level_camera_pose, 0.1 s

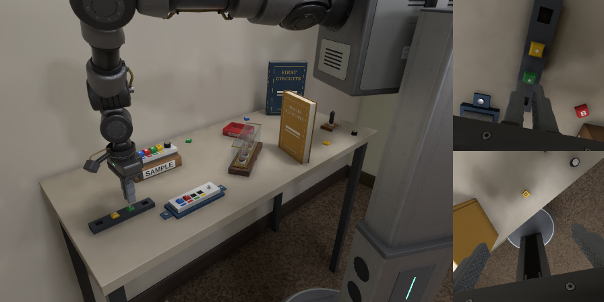R 409 258 1080, 0 100 0, 97 0 23, 110. L -259 485 672, 0 100 0, -66 0 75, 11. Camera 541, 0 46 89, 100 0 0
R602564520500600500597500523110 L435621418500600500434500575011

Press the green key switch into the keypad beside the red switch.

L435622418
